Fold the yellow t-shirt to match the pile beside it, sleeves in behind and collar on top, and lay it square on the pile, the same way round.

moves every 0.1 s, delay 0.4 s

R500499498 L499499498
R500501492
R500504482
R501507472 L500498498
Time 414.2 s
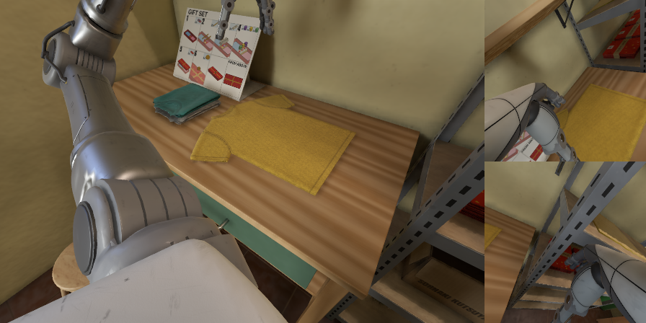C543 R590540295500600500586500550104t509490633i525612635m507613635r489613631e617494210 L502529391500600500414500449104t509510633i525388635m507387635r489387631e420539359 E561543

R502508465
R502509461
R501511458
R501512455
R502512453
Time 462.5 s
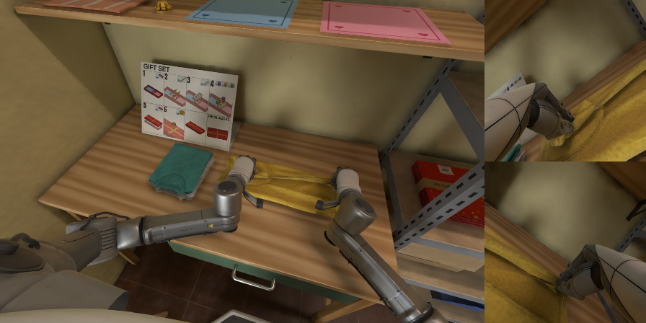C549 R584660368513587548522450584000t518546634i526554636m506554635r489551631e607634242 L508658376512587548478549416000t517457635i526445636m504448635r489449631e413628298 E516549

R500499500496500501500t501514493i498496498m500502498r500509501 L499499499497500501500t501482491i498503498m502499498r500492501
R500498500494500502500t497489499i500513500m501515500r500520501 L499499499494500502500t498507498i500486501m502482500r500476503
R500498499491500503500t496477500i499523500m501521501r500524501e511490514 L500498500491500503500t497520499i499479499m501472502r500476500
R500498498489500503500t495473501i500523499m500518500r500516500 L500498499489500503500t496525500i499479498m501476500
R499497498487500503500t497482501i499515500m500513500r500509499 L500497498487500504500t497518501i498486499m501488500r500492498
R499498496486500504500t499494500m500505499r500505499 L499498496486500504500t499506501i499495500
R498498495486500504500i499500500 L498497494486500504500m500501500r500498500e504489517
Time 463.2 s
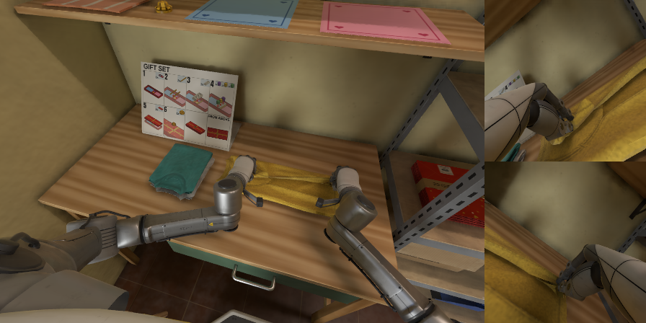C549 R584660369511589544523454586000t518547633i526558636m506559635r489560632e608633244 L507658376512589544477546414000t518456633i526441637m506443635r489440633e413627300 E516549

R498498493485500504500t500501500 L498498491486500504500t500498500e504490516
R497497492484500504500 L497498490487500504500e504491513
R498497491484500505500 L497498488489500504500
R497496490484500505500 L496498487490500503500
R496497488484500504500 L496498485491500503500
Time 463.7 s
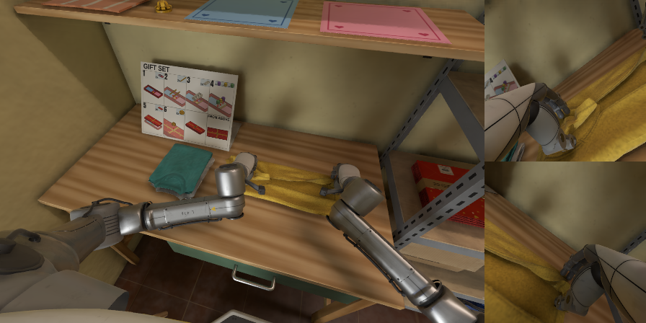C549 R583660366506597523525476594041t514522634i525579636m506579635r489579631e613627252 L507658374506597523475524406042t514478634i525421635m507421635r489421631e415623306 E516549

R496496487486500503500 L495498484492500503500
R496495486489500503500e504492510 L495499482493500502500
R496494484493500502500 L494498481494500502500
R495493483 L495496481495500502500
R495490482501500500500 L495492482
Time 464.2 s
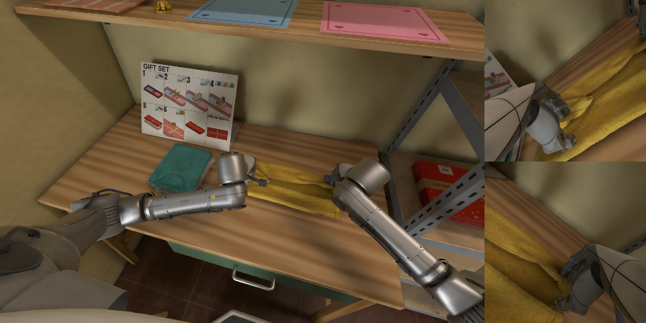C549 R581660360498600495525505597040t514523634i525579636m506579635r489579631e615622260 L505658367501600503474503403040t514477634i525421636m507421635r489421631e415620310 E516549

R495488481504500499500 L495488484500500500500
R495485482506500498500 L496483487502500499500e495497500
R495486485507497498500 L501479491503502499500e498494505
R497491491505491499500 L511475497502509499500
R499496495502486500500 L521475502501514500500
